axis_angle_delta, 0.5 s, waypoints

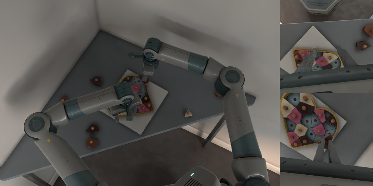R 711 19 82, 3 10 -99, 97 -26 1, 13. L 524 142 69, 1 -1 -100, -23 97 -1, 74. Base. Camera 7 197 1374, 43 -10 -90, -17 -98 2

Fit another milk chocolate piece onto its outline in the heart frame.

right position: -11.5 6.6 0.0; rotation: -0.01 0.01 1.00 50.7; gripper: 1.0
left position: -6.6 14.4 -0.5; rotation: 0.18 0.24 0.95 1.4
base: 0.0 0.0 0.1
